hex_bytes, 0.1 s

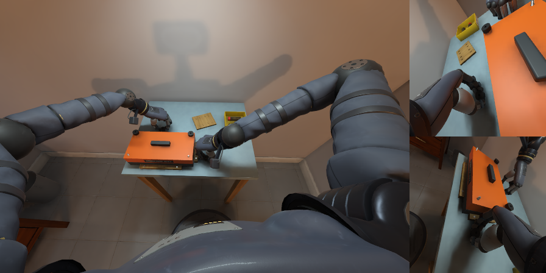R 3 544 271, 7 100 -4, -89 8 45, 18, tips 15 28 124, 24 60 126, 6 61 125, -10 42 56, -22 42 51. L -213 545 432, -8 100 -2, -95 -8 -31, 18, tips 15 -30 124, 24 -62 126, 6 -63 125, -10 -43 56, -22 -42 51. Base. Head -14 55. Camera 562, 0 82 57, 100 0 0

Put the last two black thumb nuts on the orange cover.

8007F97A7800800800F898008008008008008008008008008008008008008008008008067B3800800800F8A800800800800800800800800800800800800800800800800800800800800
